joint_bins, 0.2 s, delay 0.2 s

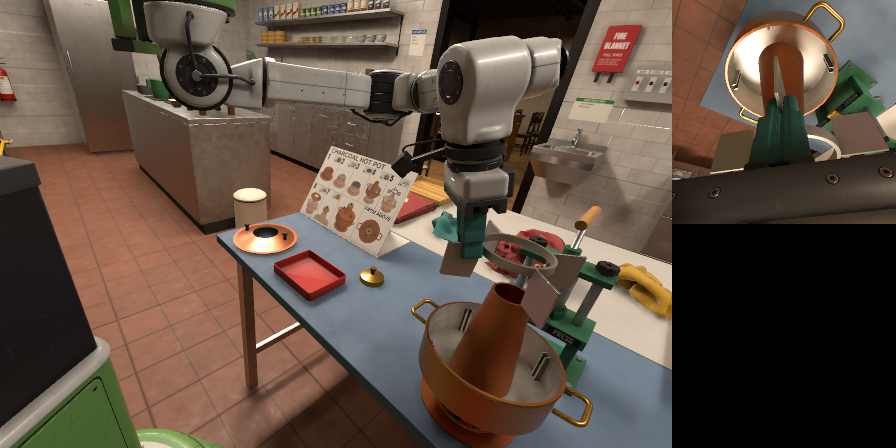R joints 56 87 80 97 -76 -96 -73, 212 -504 317, 5 -22 -97, 98 19 0, 3. Torso joints 426. Base. Camera -207 -392 525, 88 19 -44, 24 -97 8

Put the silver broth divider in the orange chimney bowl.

128 128 128 127 128 128 128 0 127 128 128 128
